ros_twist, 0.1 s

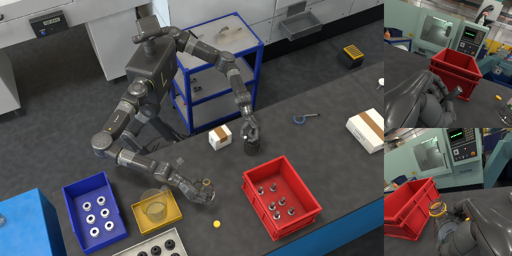R 489 -539 134, 61 54 -58, 67 -74 1, 55, tips 16 10 124, 20 79 126, 4 82 125, -12 81 121, -28 76 109. L 584 -235 130, -10 -84 -54, -96 22 -17, 2, tips 18 -34 106, 19 -57 107, 7 -45 63, -10 -43 56, -22 -42 51. Camera 752 -1236 1641, -24 53 -81, 93 35 -5

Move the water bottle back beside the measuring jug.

right_twist: {linear: {x: 0.000, y: 0.000, z: 0.000}, angular: {x: 0.00, y: 0.00, z: 0.00}}
right_gripper: {position: 0.041}
right_thumb: {thumb_x: 0.000, thumb_y: 0.000, thumb_z: 0.000}
right_index: {index_x: 0.000, index_y: 0.000, index_z: 0.000}
right_middle: {middle_x: 0.000, middle_y: 0.000, middle_z: 0.000}
right_ring: {ring_x: 0.000, ring_y: 0.000, ring_z: 0.000}
right_little: {little_x: 0.000, little_y: 0.000, little_z: 0.000}
left_twist: {linear: {x: -0.003, y: -0.009, z: -0.006}, angular: {x: 0.00, y: 0.00, z: 0.00}}
left_gripper: {position: 0.000}
left_thumb: {thumb_x: 0.000, thumb_y: 0.000, thumb_z: 0.000}
left_index: {index_x: 0.000, index_y: 0.000, index_z: 0.000}
left_middle: {middle_x: 0.000, middle_y: 0.000, middle_z: 0.000}
left_ring: {ring_x: 0.000, ring_y: 0.000, ring_z: 0.000}
left_little: {little_x: 0.000, little_y: 0.000, little_z: 0.000}
